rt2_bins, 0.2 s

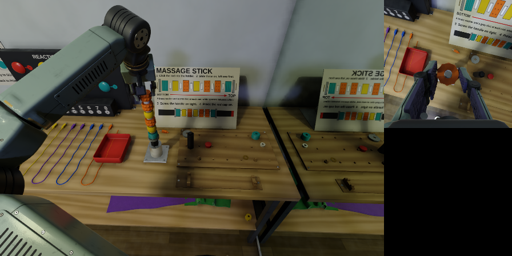R 727 276 310, 45 20 -87, 41 -91 0, 39. Base. Head 11 42. Camera 238 17 623, 73 15 -67, 20 -98 0

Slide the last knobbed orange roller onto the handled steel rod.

0 127 128 127 128 128 128 186 128 128 128 128 128
